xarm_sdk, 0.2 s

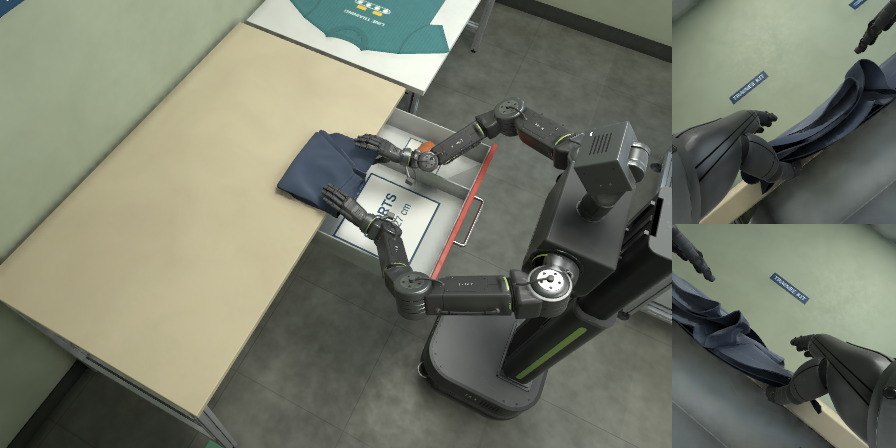R 678 -144 817, 76 18 -62, 61 10 79, 75, tips 17 24 105, 20 109 94, 3 113 98, -12 109 93, -28 98 78. L 680 67 816, 77 -16 -62, -61 9 -79, 73, tips 18 -25 104, 20 -109 93, 4 -114 98, -12 -110 93, -28 -97 79. Base. Camera 339 885 2158, 20 -48 -86, -89 -45 5
right.set_servo_cartesian([677.8, -144.3, 816.7, 128.1, -1.9, 102.0])
right.set_gripper_position(788)
right.move_thumb(16.9, 23.6, 105.0)
right.move_index(20.3, 108.5, 93.5)
right.move_middle(2.9, 113.3, 98.2)
right.move_ring(-12.5, 109.0, 93.0)
right.move_little(-28.3, 97.5, 78.2)
left.set_servo_cartesian([680.1, 67.3, 816.2, -128.0, -1.6, -100.7])
left.set_gripper_position(773)
left.move_thumb(17.5, -25.3, 104.0)
left.move_index(20.1, -108.6, 93.4)
left.move_middle(3.7, -113.8, 98.0)
left.move_ring(-12.5, -109.5, 92.8)
left.move_little(-28.0, -97.1, 79.0)
base.move(0.0, 0.0, 0.0)

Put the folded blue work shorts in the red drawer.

right.set_servo_cartesian([677.8, -143.6, 826.7, 128.1, -2.0, 102.0])
right.set_gripper_position(787)
right.move_thumb(16.8, 23.6, 105.0)
right.move_index(20.4, 108.7, 93.5)
right.move_middle(3.0, 113.3, 98.2)
right.move_ring(-12.4, 109.2, 92.9)
right.move_little(-28.1, 97.0, 78.6)
left.set_servo_cartesian([679.1, 67.0, 826.3, -128.0, -1.6, -100.7])
left.set_gripper_position(770)
left.move_thumb(17.4, -26.0, 104.0)
left.move_index(20.2, -108.6, 93.5)
left.move_ring(-12.4, -109.7, 92.7)
left.move_little(-28.7, -98.4, 77.3)
base.move(-0.1, -0.1, 0.0)
